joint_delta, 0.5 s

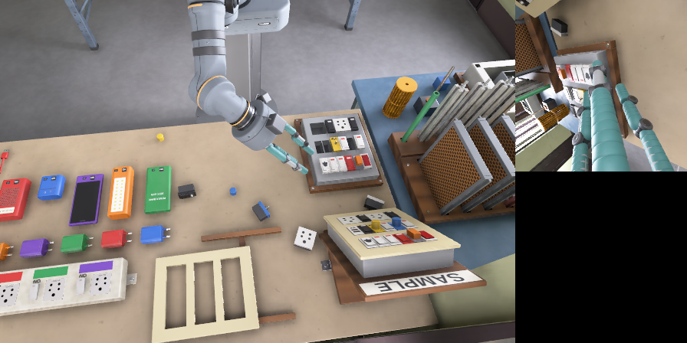R joints 13 -8 43 93 43 62 -91, 674 131 86, 18 67 -72, 52 -69 -51, 47. Torso joints 639. Base. Camera 1081 -36 773, -49 7 -87, 13 99 1

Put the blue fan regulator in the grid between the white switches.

R440524584210112447626500 B500500500
